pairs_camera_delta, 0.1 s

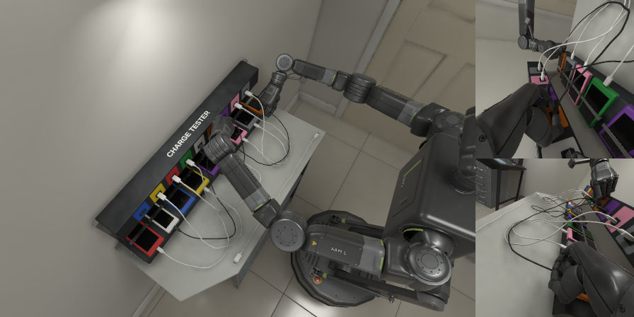R 142 -192 1235, 3 63 78, -64 61 -46, 0, tips 18 40 106, 19 53 109, 7 45 63, -10 43 56, -22 42 51. L -85 -96 1033, -54 -3 84, -62 69 -37, 4, tips 19 -33 106, 18 -60 108, 7 -45 63, -11 -43 56, -22 -42 51. Base. Camera 1049, -1 -48 -88

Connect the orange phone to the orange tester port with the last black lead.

R: position x=-1 y=+0 z=+1 rotation rx=+0.1 ry=+0.0 rz=+0.1 thumb thumb_x=+4 thumb_y=+25 thumb_z=-21 index index_x=+6 index_y=-25 index_z=-22 middle middle_x=+0 middle_y=+0 middle_z=+0 ring ring_x=-1 ring_y=+1 ring_z=+0 little little_x=+0 little_y=+0 little_z=+1 | L: position x=-2 y=+0 z=+2 rotation rx=+0.0 ry=+0.1 rz=-0.1 grip=+2 thumb thumb_x=+0 thumb_y=+2 thumb_z=+0 index index_x=+0 index_y=-2 index_z=+0 middle middle_x=+0 middle_y=+0 middle_z=-1 ring ring_x=+0 ring_y=+0 ring_z=+0 little little_x=+1 little_y=+0 little_z=+0 | base forward=+0 left=+0 turn_left=+0.0
